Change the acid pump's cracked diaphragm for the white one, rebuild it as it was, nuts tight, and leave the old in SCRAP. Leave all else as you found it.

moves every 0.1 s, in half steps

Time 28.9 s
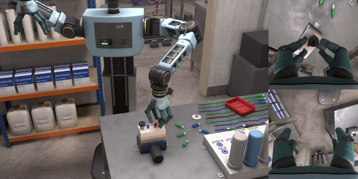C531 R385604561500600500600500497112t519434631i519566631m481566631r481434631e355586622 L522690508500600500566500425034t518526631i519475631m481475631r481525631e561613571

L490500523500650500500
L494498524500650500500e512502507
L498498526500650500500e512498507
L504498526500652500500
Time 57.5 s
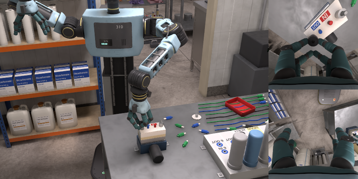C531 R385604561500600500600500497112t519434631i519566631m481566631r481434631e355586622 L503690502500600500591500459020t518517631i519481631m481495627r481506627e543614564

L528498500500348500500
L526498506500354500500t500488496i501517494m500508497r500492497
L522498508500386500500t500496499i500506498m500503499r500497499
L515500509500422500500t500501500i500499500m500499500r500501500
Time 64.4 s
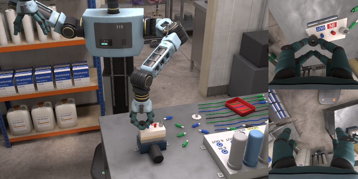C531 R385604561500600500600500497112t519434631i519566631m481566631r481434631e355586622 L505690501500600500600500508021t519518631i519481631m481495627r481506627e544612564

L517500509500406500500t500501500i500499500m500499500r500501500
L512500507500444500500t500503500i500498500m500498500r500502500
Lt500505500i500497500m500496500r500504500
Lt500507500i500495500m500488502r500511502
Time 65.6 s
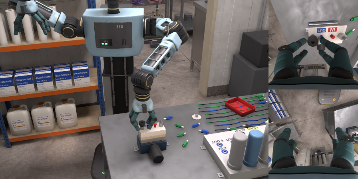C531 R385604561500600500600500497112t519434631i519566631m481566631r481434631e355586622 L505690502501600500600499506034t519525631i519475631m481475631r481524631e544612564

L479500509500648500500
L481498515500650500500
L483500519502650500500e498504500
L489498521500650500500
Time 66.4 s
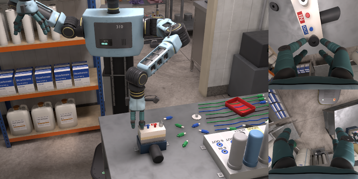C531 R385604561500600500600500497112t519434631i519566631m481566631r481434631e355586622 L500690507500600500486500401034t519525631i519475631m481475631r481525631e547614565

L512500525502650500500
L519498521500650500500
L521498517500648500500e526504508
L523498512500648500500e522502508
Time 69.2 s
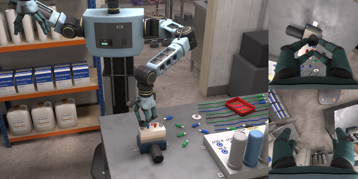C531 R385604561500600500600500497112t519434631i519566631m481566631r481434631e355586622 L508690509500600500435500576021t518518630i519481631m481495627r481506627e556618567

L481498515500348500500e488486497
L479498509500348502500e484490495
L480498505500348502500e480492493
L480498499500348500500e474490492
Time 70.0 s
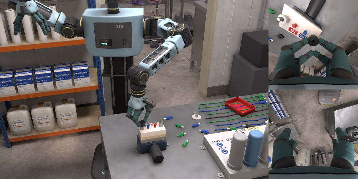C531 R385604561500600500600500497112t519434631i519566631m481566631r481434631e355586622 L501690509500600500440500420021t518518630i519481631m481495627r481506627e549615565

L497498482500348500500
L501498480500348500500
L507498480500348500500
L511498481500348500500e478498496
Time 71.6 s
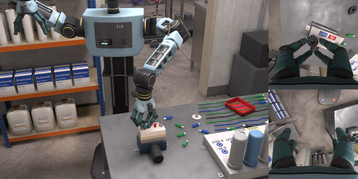C531 R385604561500600500600500497112t519434631i519566631m481566631r481434631e355586622 L507690502500600500585500553032t518524631i519476631m481488628r481513628e545611565

L502498502t500501500i500499500m500488503r500511503
Lr500507502
Lm500496501r500504501
L500498502500512500500m500497500
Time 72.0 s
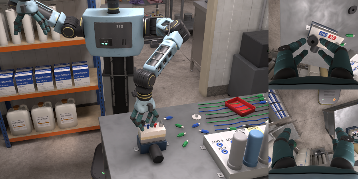C531 R385604561500600500600500497112t519434631i519566631m481566631r481434631e355586622 L507690502500600500585500553034t518525631i519474631m481477631r481523631e545610565

L494498500500554500500m500498500r500502500
L486500499500600500500
L480500499500632500500
L478500502500644500500
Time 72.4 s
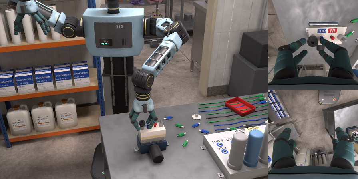C531 R385604561500600500600500497112t519434631i519566631m481566631r481434631e355586622 L505690502500600500600500510034t518525631i519475631m481475631r481525631e544612564

L479498509500648500500e488506497
L481500515500650500500e494506498
L483498517500650500500
L487500521500650500500
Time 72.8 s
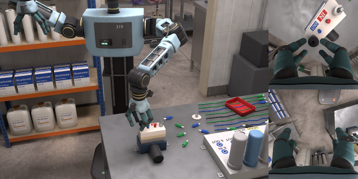C531 R385604561500600500600500497112t519434631i519566631m481566631r481434631e355586622 L501690503500600500571500429034t518525631i519475631m481475631r481525631e543614564

L492500524500650500500
L496498526500650502500
L502498526500650500500
L508498527500650500500
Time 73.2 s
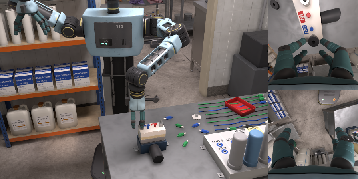C531 R385604561500600500600500497112t519434631i519566631m481566631r481434631e355586622 L500689507500600500490500400034t518525631i519475631m481475631r481525631e547615565

L512500525500650500500
L517500521500648500500e524500508
L519500517500648500500
L521498513500650500500
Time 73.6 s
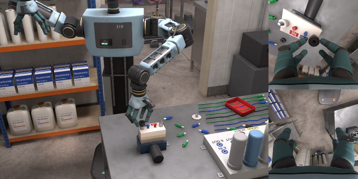C531 R385604561500600500600500497112t519434631i519566631m481566631r481434631e355586622 L502690510500600499417500444034t518525631i519475631m481475631r481525631e551615566

L526498508502650500500
L526498502502650500500
L526500498502650500500
L523500494500650500500
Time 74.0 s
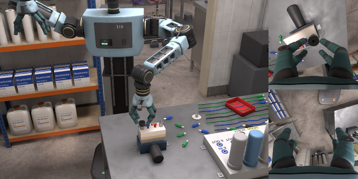C531 R385604561500600500600500497112t519434631i519566631m481566631r481434631e355586622 L506689511500600500404500529034t518525631i519475631m481475631r481525631e555617567

L521500489500650500500e502506500
L517498485500650500500
L513498481500650500500
L507498480500642500500t500494500i500507500m500507500r500494500
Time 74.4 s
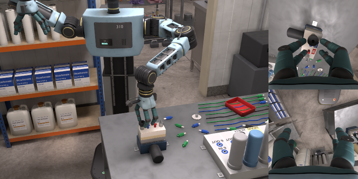C531 R385604561500600500600500497112t519434631i519566631m481566631r481434631e355586622 L509689508500600500462500592034t518525631i519475631m481475631r481525631e556618567

L505500484500610500500t500499500i500503500m500502500r500498500
L503500490500574500500t500494499i500510498m500510498r500490498
L500500496500538500500t501496500i500505500m500505500r500496500
L500498500i500499500r500496500
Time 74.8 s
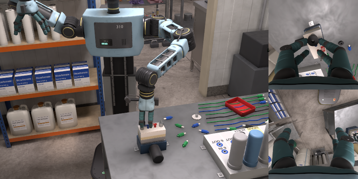C531 R385604561500600500600500497112t519434631i519566631m481566631r481434631e355586622 L510690505500600500513500599024t518520630i519480631m481482630r481518630e554620566

Lt500502501i500498500m500503501r500497501
Lm500503501r500497501
Lt500498499i500504499m500502499r500498499
Lt500491497i500513496m500510496r500491496
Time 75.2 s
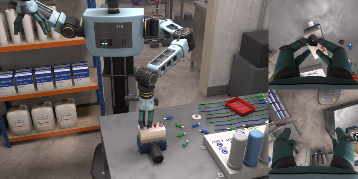C531 R385604561500600500600500497112t519434631i519566631m481566631r481434631e355586622 L510689506500600500515500599026t518521631i519478631m481485631r481516631e554620566

Lt500485495i500522492m500518491r500483492
L502498506500486500500t500485495i500523491m500519491r500482492
L501498512500442500500
L501498520500396500500i500523491m500510495
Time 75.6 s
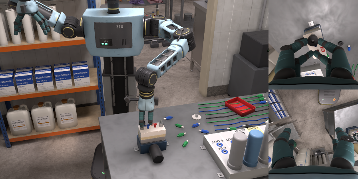C531 R385604561500600500600500497112t519434631i519566631m481566631r481434631e355586622 L510690506500600500505500600020t518517630i519481630m481495627r481506627e554620567

L496498524498364500500e508486505
L492498524498354500500
L489498521500350500500
L485498519500348502500
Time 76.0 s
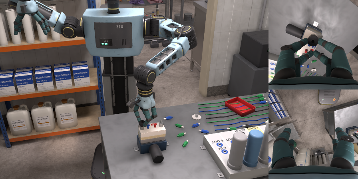C531 R385604561500600500600500497112t519434631i519566631m481566631r481434631e355586622 L508689510501600500430501572020t518517630i519481631m481495627r481506627e556617567

L481498515500348502500
L479498509500348500500e482490495
L480498505500348500500e476488492
L480498499500348500500e474490492
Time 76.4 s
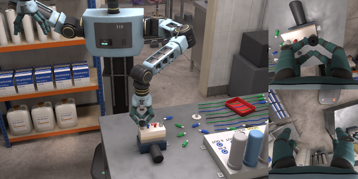C531 R385604561500600500600500497112t519434631i519566631m481566631r481434631e355586622 L504689511500600500400500491020t518518631i519482631m481495627r481506627e554616567

L480498493500348500500e470490492
L485498489500348500500e469496490
L487498485498348500500e469498490
L493498481498348500500e469498490
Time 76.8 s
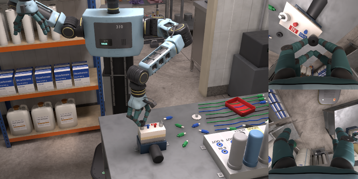C531 R385604561500600500600500497112t519434631i519566631m481566631r481434631e355586622 L501689509500600500445500417020t518518631i519482631m481495627r481506627e549614565

L497498480500348500500
L503498480500348500500
L507498480500348500500
L513498483500350500500
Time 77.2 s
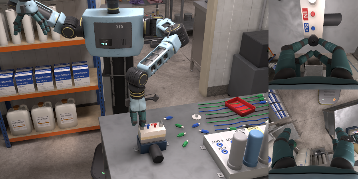C531 R385604561500600500600500497112t519434631i519566631m481566631r481434631e355586622 L500689505500600500530500405020t518518631i519482631m481495627r481506627e545614564

L517498485500350500500
L523498490500348500500
L524498494500348500500
L526498498498348500500e496486500
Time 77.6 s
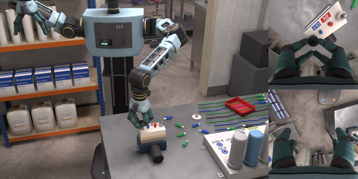C531 R385604561500600500600500497112t519434631i519566631m481566631r481434631e355586622 L503689502500600500593500464020t518518631i519482631m481495627r481506627e544613564

L528498502500348500500
L526498508500360500500
L519498509500392500500
L513498509500430500500
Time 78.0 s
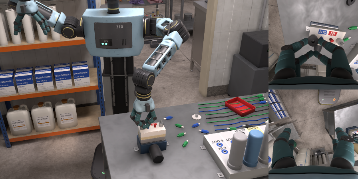C531 R385604561500600500600500497112t519434631i519566631m481566631r481434631e355586622 L507689502500600500590500543020t518517631i519481631m481495627r481506627e545610565

L508492507500464500500
L504484504
L502476504
L502472504
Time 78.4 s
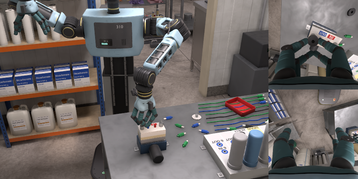C531 R385604561500600500600500497112t519434631i519566631m481566631r481434631e355586622 L507687502500600500582500557020t518518631i519481631m481495627r481506627e545609565

L502478502
hold
hold
hold
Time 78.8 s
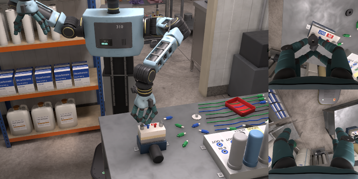C531 R385604561500600500600500497112t519434631i519566631m481566631r481434631e355586622 L508685502500600500583500556020t518518631i519481631m481495627r481506627e546608566

hold
L485500511500528500500
L468500522500556500500
L450498533500584500500
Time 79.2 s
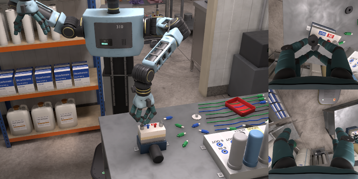C531 R385604561500600500600500497112t519434631i519566631m481566631r481434631e355586622 L505685503500600500589500545020t518518631i519481631m481495627r481506627e545608566

L439498540500600500500
L435500544500608500500
L435502548500610500500
L436504550500610500500
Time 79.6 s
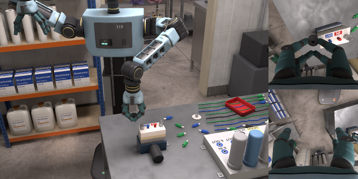C531 R385604561500600500600500497112t519434631i519566631m481566631r481434631e355586622 L494685510500600500599500486020t518518631i519481631m481495627r481506627e543608565

L436508554500610500500
L436514556502610500500
L438524558502610500500e476510494
L444538558502608502500e476516492
